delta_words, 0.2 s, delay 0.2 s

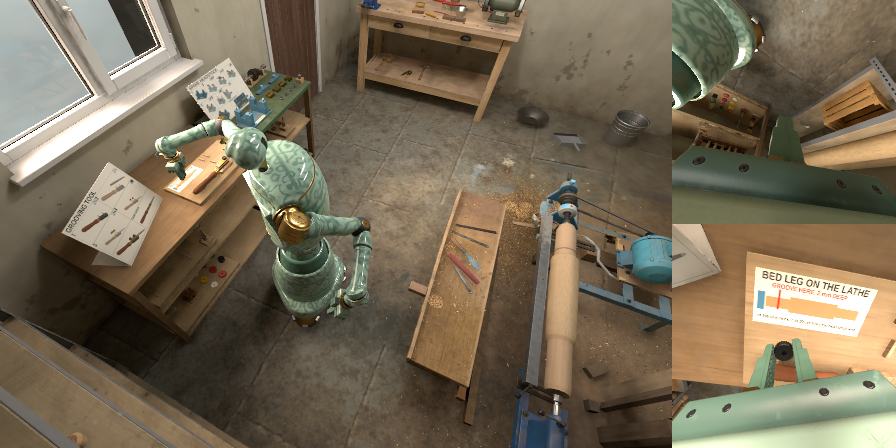R -822 1207 1236, 0 100 1, 6 -1 100, 24. L -25 1311 523, -51 86 1, -4 -1 -100, 0. Base. Camera 2059, 0 80 60, 100 0 0

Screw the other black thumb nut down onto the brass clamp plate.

R right 57 up 14 away 34 tipnear 1 ccw 36 tipright 1 close 24 L right 0 B500500500
